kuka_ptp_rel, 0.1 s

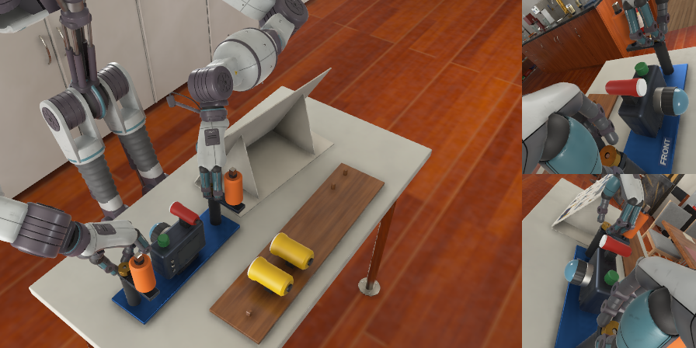R joints 87 81 -107 112 113 -38 -61, 477 -368 150, 0 1 -100, 33 95 0, 14, tips 23 40 152, 33 68 153, 9 81 155. L joints 56 35 -76 124 31 -68 40, 477 -69 153, 0 0 -100, -71 70 0, 30, tips 22 -33 153, 33 -83 155, 9 -83 154. Torso joints 558. Base. Camera 1124 -719 1080, -43 57 -70, 80 60 0

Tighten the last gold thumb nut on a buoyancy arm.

R: GRIP(0.0)
L: GRIP(26.2)
L: SET_thumb({thumb_x 0.1, thumb_y -2.9, thumb_z 0.0})
L: SET_index({index_x 0.0, index_y 4.2, index_z 0.0})
L: SET_middle({middle_x -0.1, middle_y 2.0, middle_z 0.1})
